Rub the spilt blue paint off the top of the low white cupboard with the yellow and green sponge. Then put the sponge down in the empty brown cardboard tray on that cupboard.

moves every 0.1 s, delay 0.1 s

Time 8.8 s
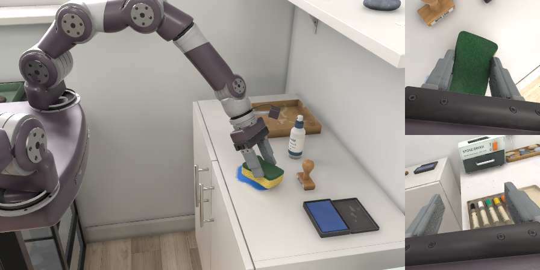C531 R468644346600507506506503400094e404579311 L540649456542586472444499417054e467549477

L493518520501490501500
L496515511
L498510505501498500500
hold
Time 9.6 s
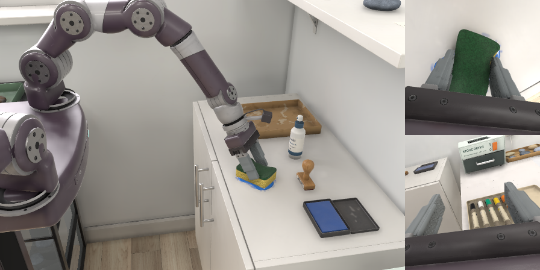C531 R467644346600507506505503400094e404579311 L538655461544587477452500412055e467552478

hold
L499491499
L501482495
L506484483500501500500
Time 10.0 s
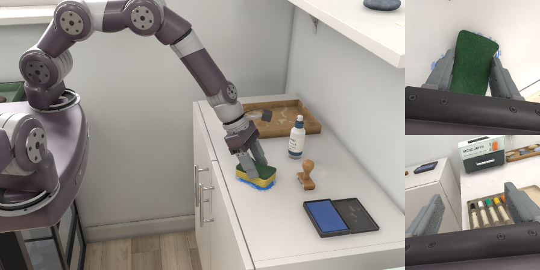C531 R468644346600507506505503400094e404579311 L538652460544587477452500412054e467549478

L509495473
L507509478
L504517489499501500500
L501514498
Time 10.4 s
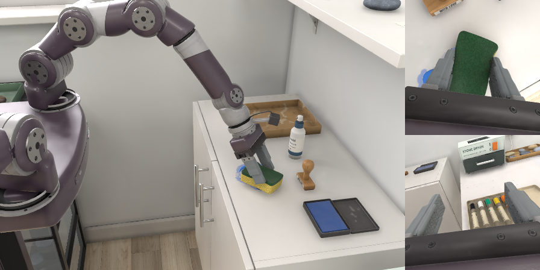C531 R468644345600507506505504400094e404579311 L541654452543587476451500413054e470552473

hold
hold
hold
hold
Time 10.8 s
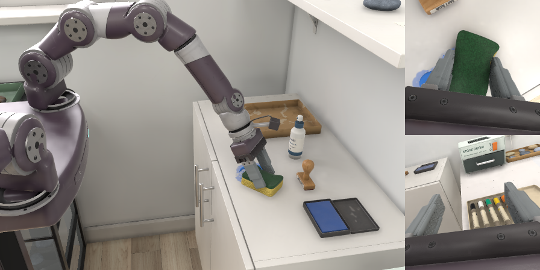C531 R467644346600507506505504400094e404579311 L541655452543587475451500413055e470553473

L499500501
L496491503
L492483506
L486485512500499500500
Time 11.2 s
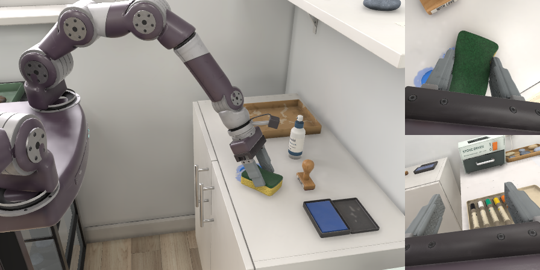C531 R468644346600507506505503400094e404579311 L540652453543587475451500413054e468550474

L480493518
L477498521
L477501519
L483510514501499501500
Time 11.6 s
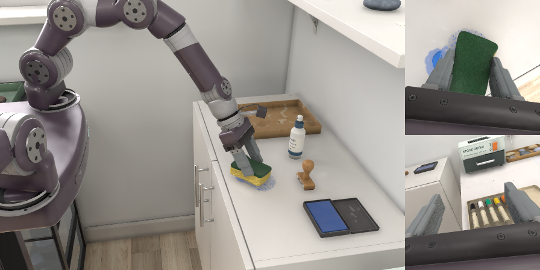C531 R467644346600507506506503400094e404579311 L531650460543587476452500412054e462547478

L491519508
L496516503
hold
hold
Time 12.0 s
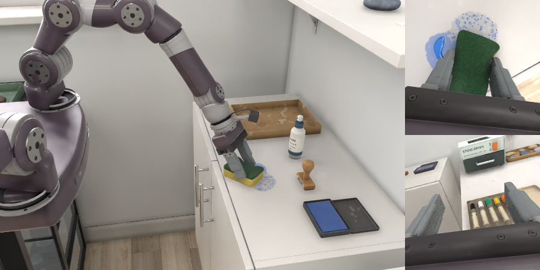C531 R467644345600507506505503400094e404579311 L529655462543587477452500412055e462550479

hold
hold
L500500501
L502491503
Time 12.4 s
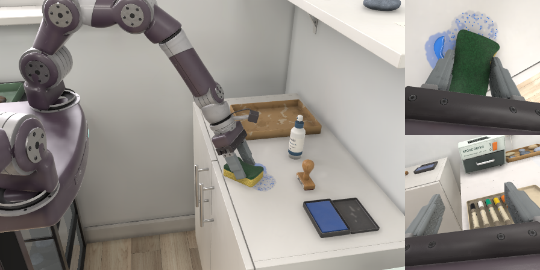C531 R467644346600507506505503400094e404579311 L529655462543587477452500412055e462550479

L506483507
L518485518500499500500
L528495527500498500500
L523509523
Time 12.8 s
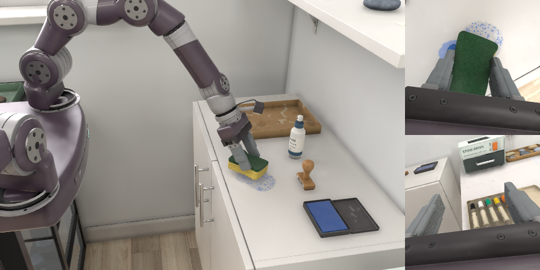C531 R467644345600507506505504400094e404579311 L536650468543587477454500411054e466547482

L512518512
L503514504500500499500
hold
hold
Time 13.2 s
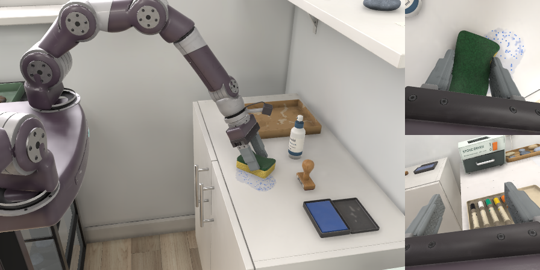C531 R467644345600507506505504400094e404579311 L539655471544587477454500411055e469552484

hold
hold
hold
hold
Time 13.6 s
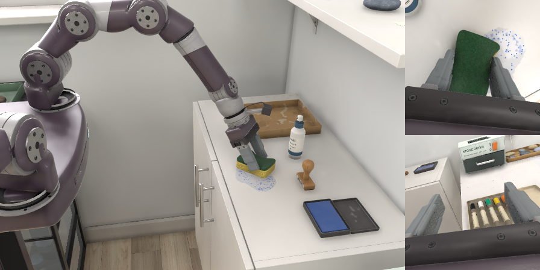C531 R467644346600507506505503400094e404579311 L539655471544587477454500411055e468552484

L497501500
L486501497
L475502492
L470502478500501501500
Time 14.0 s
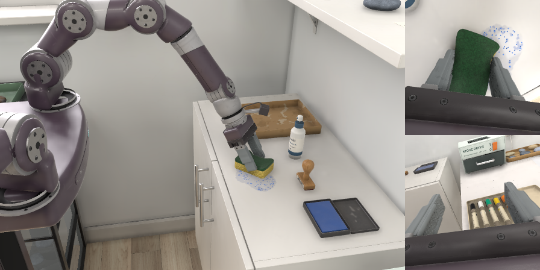C531 R468644346600507506505503400094e404579311 L535655470544587478454500411054e465551483

L474501465500502501500
L492501458500503501500
L512502460499503500500
L531502476
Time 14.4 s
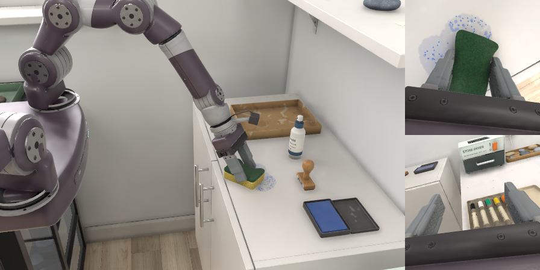C531 R467644345600506506505504400094e404579311 L530655457543587477452501412054e462550477

L542501495499500500500
L540501518499499500500
L531501536500498500500
L516500546500497499500
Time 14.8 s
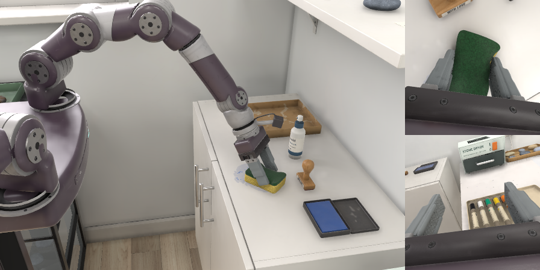C531 R468644345600507506505504400094e404579311 L545655457543587476452500412055e472554475

L501501547500497499500
L480501536
L463501520
L455501498501500501500
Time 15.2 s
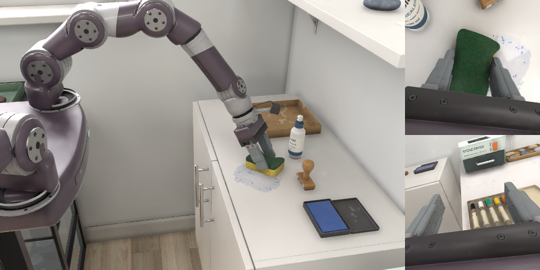C531 R468644346600507506506503400094e404579311 L541655474545586477454500411055e470552486

L456502479501501502500
L468502463501502502500
L483502455500503501500
L505502456
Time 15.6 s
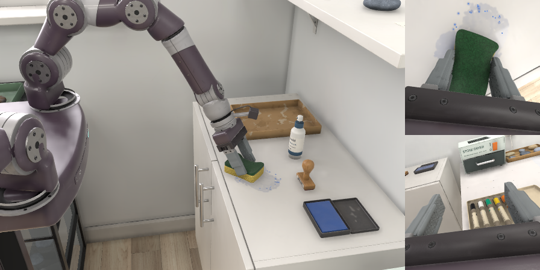C531 R467644346600506506505503400094e404579311 L529655461544587477453501412054e463549478

L524502466499502500500
L537501486
L542501507499500500500
L536501528499498500500
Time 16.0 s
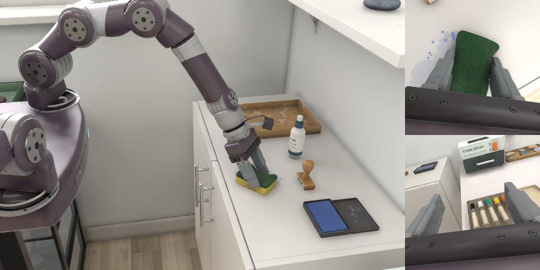C531 R467644345600507506505504400094e404579311 L540655453543587476451500413055e470551473

L525501541500497499500
L506500546
L488500543501498500500
L470501525
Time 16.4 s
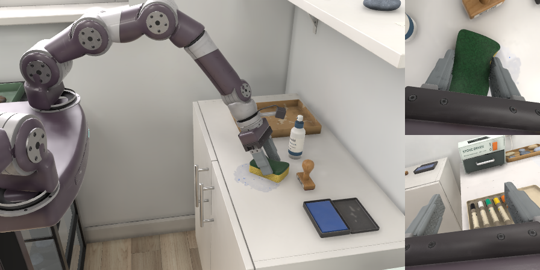C531 R468644346600507506505503400094e404579311 L546655471544587477454500411055e474554484

L458501504
L458501482500501501500
L466502466500502501500
L485502459500503501500
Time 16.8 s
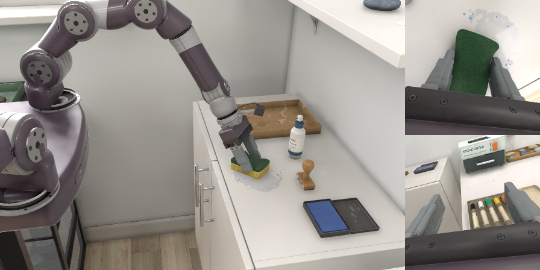C531 R467644346600506506506503400094e404579311 L532655466544587477454500411054e466548481

L504502460
L523502474
L534501492
L535501514
